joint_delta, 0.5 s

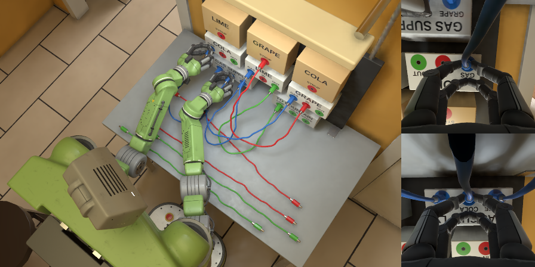R joints -41 23 30 38 -47 -52 -9, 716 146 84, 94 0 -33, 0 100 -1, 10, tips 19 -11 144, 18 15 145, -18 4 143, -18 -4 143. L joints 7 -8 51 77 25 -54 -85, 716 244 209, 96 -2 -28, 2 100 0, 10, tips 19 10 144, 18 -16 146, -18 -4 142, -18 4 142. Torso joints 619. Base. Camera 75 -365 1571, 24 28 -93, 60 -79 -9

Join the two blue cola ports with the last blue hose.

R516505525485563509436491t499539470i500444449m500454454r500546454 L515538510463563437475490t498462471i501556448m500544457r500456456 B500500500
